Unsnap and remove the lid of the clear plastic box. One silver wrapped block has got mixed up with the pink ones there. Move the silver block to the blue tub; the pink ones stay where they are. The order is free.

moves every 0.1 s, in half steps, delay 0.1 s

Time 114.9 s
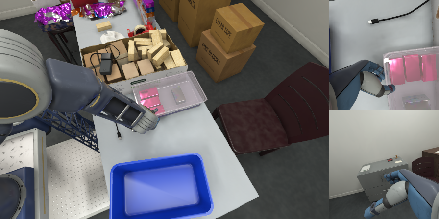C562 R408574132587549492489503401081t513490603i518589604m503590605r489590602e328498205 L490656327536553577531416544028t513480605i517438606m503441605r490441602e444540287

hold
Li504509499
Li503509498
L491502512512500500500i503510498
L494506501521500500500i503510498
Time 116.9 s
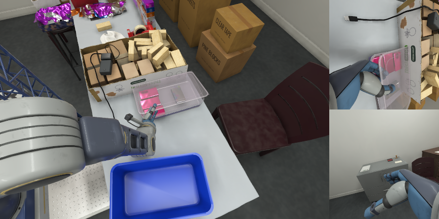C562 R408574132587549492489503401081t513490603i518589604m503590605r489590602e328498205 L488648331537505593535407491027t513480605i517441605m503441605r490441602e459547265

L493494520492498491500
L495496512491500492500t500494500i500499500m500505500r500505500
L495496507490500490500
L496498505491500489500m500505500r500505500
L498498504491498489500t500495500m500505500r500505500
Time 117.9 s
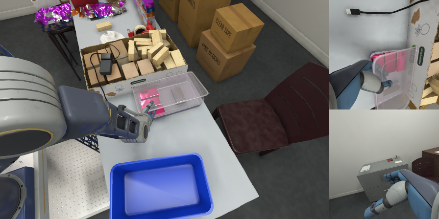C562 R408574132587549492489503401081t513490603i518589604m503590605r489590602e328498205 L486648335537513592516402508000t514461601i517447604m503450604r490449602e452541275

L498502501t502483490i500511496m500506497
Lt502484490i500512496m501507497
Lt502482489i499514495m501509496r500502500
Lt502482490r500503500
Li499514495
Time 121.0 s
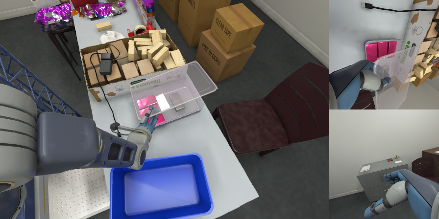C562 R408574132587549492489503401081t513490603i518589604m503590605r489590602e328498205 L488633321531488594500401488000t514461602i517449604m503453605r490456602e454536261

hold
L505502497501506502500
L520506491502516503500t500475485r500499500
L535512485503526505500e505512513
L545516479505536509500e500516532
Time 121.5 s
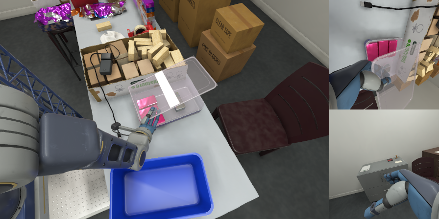C562 R408574132587549492489503401081t513490603i518589604m503590605r489590602e328498205 L490633320536488592500401487000t515460602i517450604m506452605r489455602e454536261

L552518477505542509500r501504498e496518546
L553518476505544509500e495518551
L552516477504542507500e495518547
L550516478504542507500e492520546
L550518478504544507500e493520543
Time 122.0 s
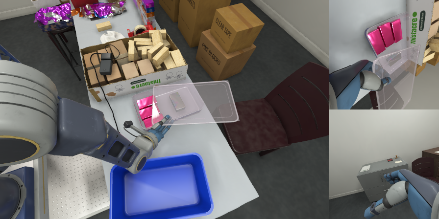C562 R408574132587549492489503401081t513490603i518589604m503590605r489590602e328498204 L507639312571489570503402482000t515460602i517449604m506452605r490456601e453542274

L549516481503544505500r500502499
L549514481505544504500
L546516483503544505500
L544514484502544503500
L542514485501544502500
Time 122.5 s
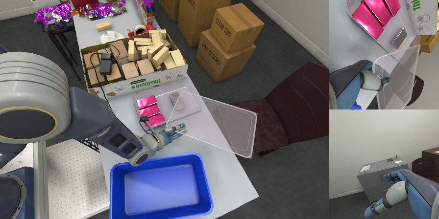C562 R408574132587549492489503401081t513490603i518589604m503590605r489590602e328498204 L521644306593492536500402478000t515460602i517449604m506452605r490456601e452547282

L544512484501546502500
L542512485499546503500
L540512486498544501500t500475484m498513493r500501500
L540514486498544501500
L540520486499544503500
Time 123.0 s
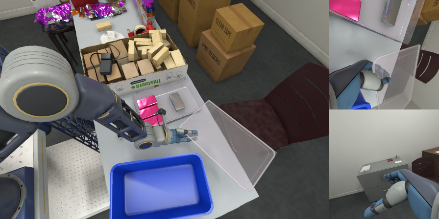C562 R408574132587549492489503401081t513490603i518589604m503590605r489590602e328498204 L532648301600494499494402479000t514460602i517449604m504453605r490456601e449553292

L539530487499544505500i500516493m503511494
L527546491497536511500
L514564497498524517500r500499500e462598563
L504560500499514519500e463590551
L499536503501504518500e479556528
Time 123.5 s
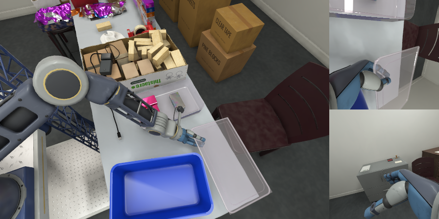C562 R408574132587549492489503401081t513490603i518589604m503590605r489590602e328498205 L541661296594504465498401483000t514461602i518449605m501453605r489455602e439577311

L500516504504498516500r500502500
L501512502503500517500e500510500
L502512499502502524500e514498488
L501512497504500532500r501500500
L504508495507498537500r500499500
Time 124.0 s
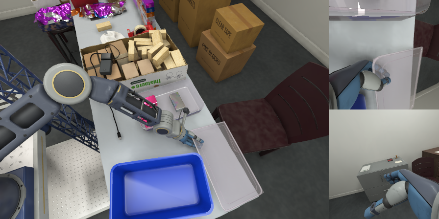C562 R408574132587549492489503401081t513490603i518589604m503590605r489590602e328498205 L541667297591523465517403481000t514460602i518449605m501453605r489456602e442578308

L503508498508498539500e554472441
L501514497508498539500i498513494r500502499e556478433
L501516495509498541500i499510496m502506497r501503499e557492431
L501516495509500541500e548504436
L500512496508500534500t499466480i500508497m501503498e540514449
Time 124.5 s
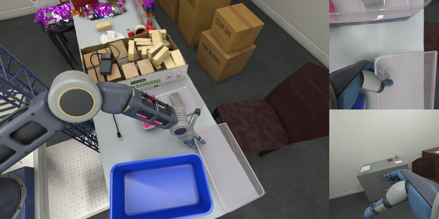C562 R408574132587549492489503401081t513490603i518589604m503590605r489590602e328498205 L542670297580551469546414477000t516469605i517455602m503460602r490457601e454573295

L498512497508502526500t498464480m501501499e529518465
hold
hold
Lt497463479i500510497m500499500
Lt498468483i500508498
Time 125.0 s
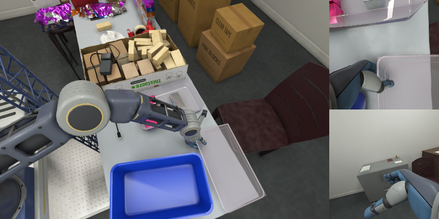C562 R408574132587549492489503401081t513490603i518589604m503590605r489590602e328498204 L543671297575559471554420476003t516471605i516452602m504459603r490458601e456575292

L496506498507502517500t498486495i500504499
L498502497511502524500t500501500i501500500r500499500
L500500496513504527500t500502500i500499500m500498500r500497500
L499498498511504528500t499503499i500497500m500496500r500495500
L496496500510502526500t497512499i500484502m500483502r499480500
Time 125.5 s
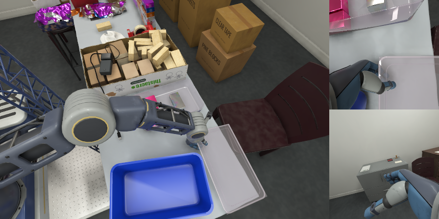C562 R408574132587549492489503401081t513490603i518589604m503590605r489590602e328498205 L543671296564572474566431471012t518477605i516448603m504456602r490455601e461577285

L492496502509500525500t495515498i501477501m500480502r500484501
L489496504510500522500t494514498i502476500m500483502
L487494505509500520500t497505499i501488500r500492500
L482498508508500518500t499499500i501492500m499496500
L480500509505500513500t500496501
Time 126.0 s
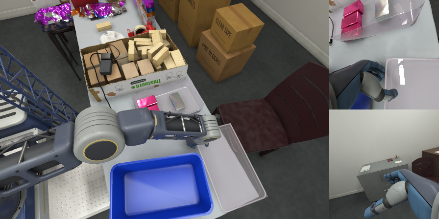C562 R408574132587549492489503401081t513490603i518589604m503590605r489590602e328498205 L539671297549585481578448465047t512490604i518426605m504436605r490436602e465583278

L476500511503500510500
L472498511502500508500i500496500
L480498509
Li500498501
Li500500501
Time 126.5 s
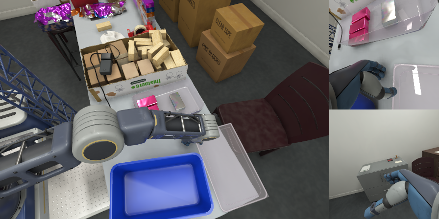C562 R408574132587549492489503401081t513490603i518589604m503590605r489590602e328498205 L535671299544588482581453464045t512487604i518423605m503435605r490434602e464580279

Li500500501
L498500501i500501500
hold
L498492501t500513500i500487498m500487500r500487500
L498472501t500518500i500484498m500482501r500482500
L499448505r500485500
L498422508502502499500i500499500
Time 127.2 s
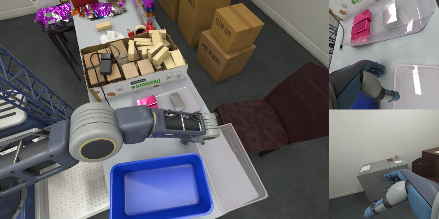C562 R408574132587549492489503401081t513490603i518589604m503590605r489590602e328498205 L535665299544588482581453464075t512502605i518409604m503419606r490418602e464576279

L491412517503508498500i500507502e478430515
L484420537509524495500
L479442556516538491500
L477470564519548489500i500501500
L475490569520552486500
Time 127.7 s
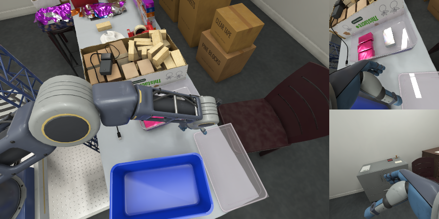C562 R408574132587549492489503401081t513490603i518589604m503590605r489590602e328498205 L531649308544588481569453445076t512505604i518417606m503417606r490417602e458560283

L474496568522554485500
L475496565524554486500
L477494564524554486500e463472532
L477494561522554485500e461478536
L475494558522554485500
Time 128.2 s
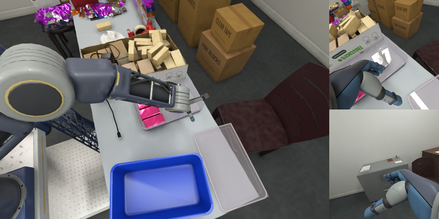C562 R408574132587549492489503401081t513490603i518589604m503590605r489590602e328498204 L525648327545586476520464409076t512505604i518417606m503417606r490417602e446549292

L476492555522554485500
L475492553523554487500
L475492549523554487500
L476490543522554485500
L473490545522554485500e492502509
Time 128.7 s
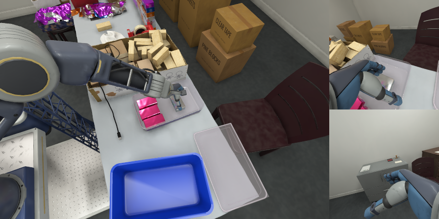C562 R408574132587549492489503401081t513490603i518589604m503590605r489590602e328498204 L519646340542586472473483405076t512505604i518417606m503417606r490417602e440546297

L471490542522554485500e504508500
L471492537522554485500e512516498
L470492536522554485500e514526504
L469494534522552485500e512534509
L471502530520550486500e510544517
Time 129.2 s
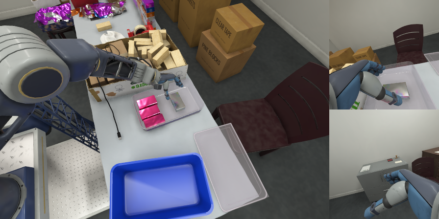C562 R408574132587549492489503401081t513490603i518589604m503590605r489590602e328498205 L510644351538587470426509433076t512505604i518417606m503417606r490417602e442552299

L484514528515542489500e503552526
L505538525509526492500
L521554520504512495500
L524548514
L517532509
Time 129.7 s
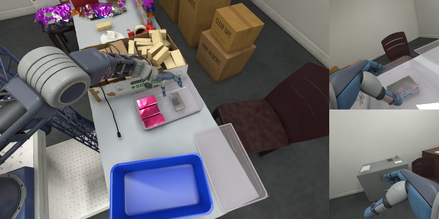C562 R408574132587549492489503401081t513490603i518589604m503590605r489590602e328498204 L511654357536588469414518453076t512505604i518417606m503417606r490417602e443568305

hold
L501502502
hold
hold
L503514494500502500500t500498500r500502500
L509530488500504500500t501493502i500503501m500501500
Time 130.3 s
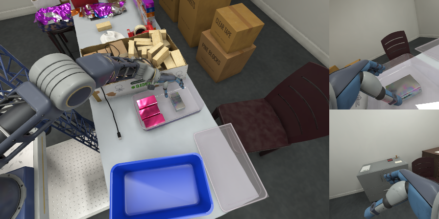C562 R408574132587549492489503401081t513490603i518589604m503590605r489590602e328498204 L513656357536588469414519452076t512505604i518417606m503417606r490417602e444571306

L514542480500506500500t500497500i500501500m500500499
L514546480500506500500t500493501i500504501m500502500r500503500
L512542484t500500499i500502499m500504500
L508536491t500500499i500502499
L507530492i500501499m500503500
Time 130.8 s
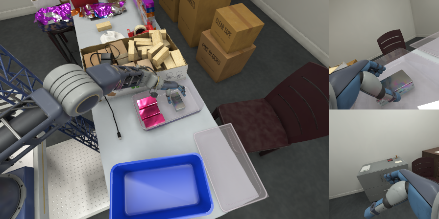C562 R408574132587549492489503401081t513490603i518589604m503590605r489590602e328498204 L516667353535588467412518456066t513499605i518421606m503420605r490421602e446581305

L504526495t500499500
L503514498t500501500i500501500
Lt500501500
L498500501
Lt500495500i500506500m500506500r500506500
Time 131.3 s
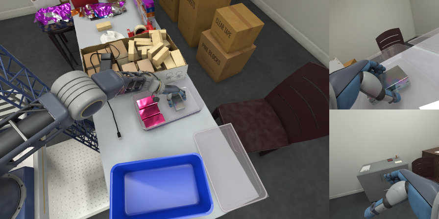C562 R408574132587549492489503401081t513490603i518589604m503590605r489590602e328498204 L517672352535588467412518456066t513500605i518422605m503422605r490421602e446584305

Lt500489500i500512500m500512500r500512500
Lt500489500i500511500m500512500r500512500
Lt500491500i500505500m500505500r500505500
Lt499500500i500501500r500505500
Lt500494500i500503500r500501500
